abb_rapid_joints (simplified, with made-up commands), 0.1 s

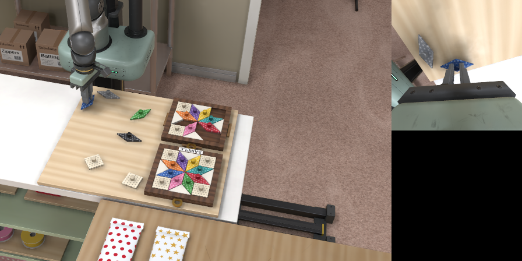R joints 4 15 22 140 -12 27 -47, 348 91 45, 0 0 -100, 97 -25 0, 13. Torso joints 524. Camera 1719 621 1265, -73 -8 -68, -17 98 7
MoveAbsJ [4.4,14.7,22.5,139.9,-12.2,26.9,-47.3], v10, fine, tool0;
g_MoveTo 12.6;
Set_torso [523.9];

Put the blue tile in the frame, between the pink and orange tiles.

MoveAbsJ [3.8,11.8,23.6,138.4,-8.9,31.1,-44.6], v150, fine, tool0;
g_MoveTo 0.0;
